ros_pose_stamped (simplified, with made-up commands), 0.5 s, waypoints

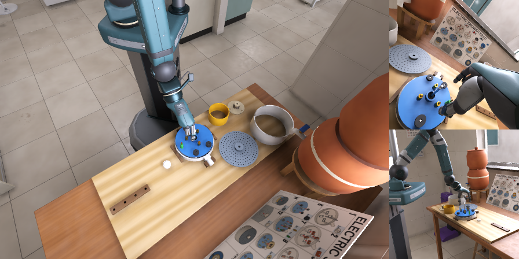R 385 323 149, -3 7 -100, 80 60 2, 47, tips 15 4 125, 15 88 126, 6 44 75. Base. Camera 732 419 748, -51 -10 -86, -23 97 2
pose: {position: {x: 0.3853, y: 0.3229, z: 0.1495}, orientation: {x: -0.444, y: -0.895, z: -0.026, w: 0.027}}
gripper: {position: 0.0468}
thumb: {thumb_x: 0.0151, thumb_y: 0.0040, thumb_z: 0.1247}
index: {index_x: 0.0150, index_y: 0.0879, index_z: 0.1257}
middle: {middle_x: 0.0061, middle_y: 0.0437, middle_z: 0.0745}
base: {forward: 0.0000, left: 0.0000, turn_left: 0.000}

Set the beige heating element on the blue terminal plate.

pose: {position: {x: 0.2669, y: 0.3992, z: 0.1615}, orientation: {x: -0.438, y: -0.884, z: -0.095, w: 0.135}}
gripper: {position: 0.0292}
thumb: {thumb_x: 0.0150, thumb_y: 0.0160, thumb_z: 0.1247}
index: {index_x: 0.0149, index_y: 0.0756, index_z: 0.1256}
middle: {middle_x: 0.0063, middle_y: 0.0437, middle_z: 0.0754}
